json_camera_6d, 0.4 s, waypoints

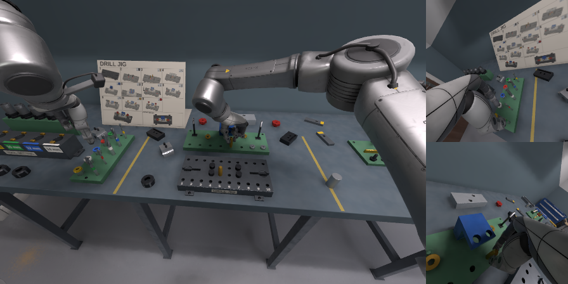R 75 -10 640, 0 76 65, 90 -28 33, 3, tips 16 36 134, 17 62 136, 7 48 71, -11 46 63. L -341 -20 445, 0 76 65, 64 50 -58, 15, tips 15 -28 134, 16 -73 135, 7 -47 80, -11 -43 71. Base. Head 5 40. Camera 464, 0 -76 -65
{"right": {"position": [0.075, -0.010, 0.640], "rotation": [-0.430, -0.584, 0.688, 0.903, -0.277, 0.329], "gripper": 0.003, "thumb": [0.016, 0.036, 0.134], "index": [0.017, 0.062, 0.136], "middle": [0.007, 0.048, 0.071], "ring": [-0.011, 0.046, 0.063]}, "left": {"position": [-0.341, -0.020, 0.445], "rotation": [0.768, -0.414, 0.489, 0.640, 0.498, -0.585], "gripper": 0.015, "thumb": [0.015, -0.028, 0.134], "index": [0.016, -0.073, 0.135], "middle": [0.007, -0.047, 0.080], "ring": [-0.011, -0.043, 0.071]}, "base": [0.000, 0.000, 0.000], "head": [0.086, 0.699]}

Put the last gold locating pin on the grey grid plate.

{"right": {"position": [0.073, -0.022, 0.605], "rotation": [-0.558, -0.537, 0.633, 0.830, -0.359, 0.426], "gripper": 0.000, "thumb": [0.017, 0.045, 0.132], "index": [0.018, 0.054, 0.133], "middle": [0.007, 0.048, 0.070], "ring": [-0.011, 0.046, 0.063]}, "left": {"position": [-0.341, -0.020, 0.444], "rotation": [0.768, -0.414, 0.488, 0.641, 0.498, -0.585], "gripper": 0.015, "thumb": [0.015, -0.028, 0.134], "index": [0.016, -0.072, 0.135], "middle": [0.007, -0.046, 0.079], "ring": [-0.011, -0.043, 0.071]}, "base": [0.000, 0.000, 0.000], "head": [0.086, 0.699]}
